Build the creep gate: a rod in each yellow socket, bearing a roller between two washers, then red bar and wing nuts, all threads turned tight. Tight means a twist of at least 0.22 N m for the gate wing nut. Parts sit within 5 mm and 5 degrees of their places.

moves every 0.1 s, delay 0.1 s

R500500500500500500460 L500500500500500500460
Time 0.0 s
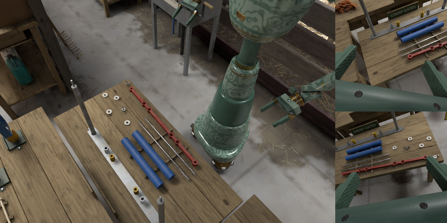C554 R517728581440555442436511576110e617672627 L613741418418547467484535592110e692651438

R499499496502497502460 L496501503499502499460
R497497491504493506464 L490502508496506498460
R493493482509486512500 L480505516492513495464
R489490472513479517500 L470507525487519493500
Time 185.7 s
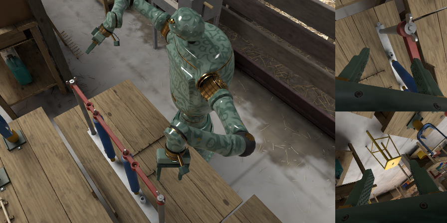C554 R397728517430567475495461408060e446704601 L502727342484593467402481493069e572713369

L503502506476501512500
L503501505480501510500
L503500504486500507500
L501499503492500504500
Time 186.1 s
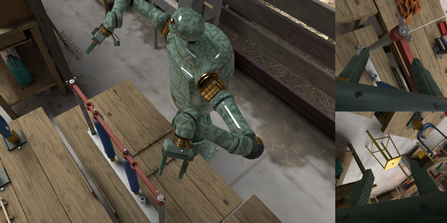C554 R397728517430567475495460408060e446704601 L503728344470573439407464503069e582723372

hold
L500500500499500500500
hold
hold
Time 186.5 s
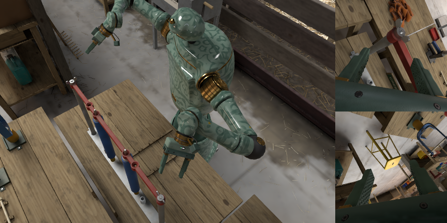C554 R397728518430567475495460408060e446704601 L503728345468567433408461506069e584725372

hold
hold
hold
hold
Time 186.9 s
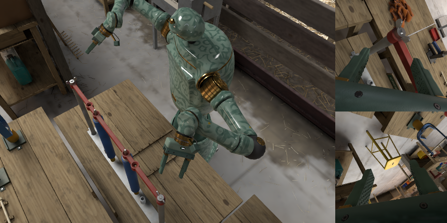C554 R397728517430567475495460408060e446704601 L503728345468567433408461506069e584725372

hold
hold
hold
hold
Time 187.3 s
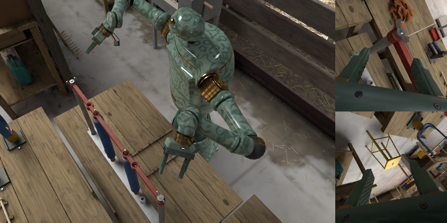C554 R397728517430567475495460408060e446704601 L503728345468567433408461506069e584725372

done
